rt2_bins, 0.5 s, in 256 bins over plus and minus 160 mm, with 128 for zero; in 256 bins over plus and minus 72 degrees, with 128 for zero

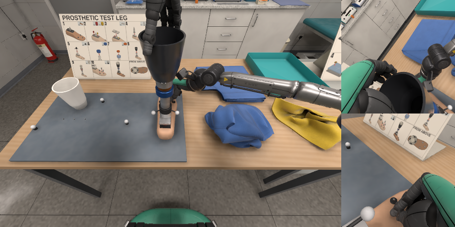R 544 17 858, -21 42 -88, 87 49 2, 0, tips 9 51 120, 17 48 124, 6 44 74, -10 40 66, -22 39 59. L 449 17 1147, -1 0 -100, -90 43 1, 96, tips 15 14 122, 21 -109 122, 4 -108 124, -12 -107 120, -28 -104 102. Base. Head 0 42. Camera 145 0 1266, 64 0 -77, 0 -100 0

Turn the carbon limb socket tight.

0 128 128 128 128 128 128 255 128 128 128 128 128 128 128 128 128 128 128 128 128 128 128 129 129 129 128 127 166 35 128 127 128 128 132 129 128 130 128 128 130 128 128 130 129 128 128 128 128 128
